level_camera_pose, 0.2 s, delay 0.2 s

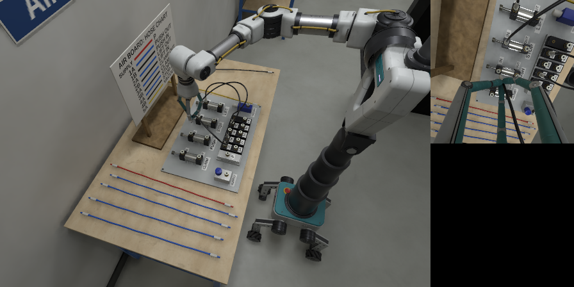R -106 812 690, 1 100 0, 85 -1 -53, 1, tips 0 -6 199, 8 3 200, -7 2 200. Base. Camera 1841, 0 83 56, 100 1 0
R473703422501600500585499447001t500500500i500500500m500500500 B500500500

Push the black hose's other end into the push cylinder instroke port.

R473716422500600500585500447000t500505499i488495496m511496496
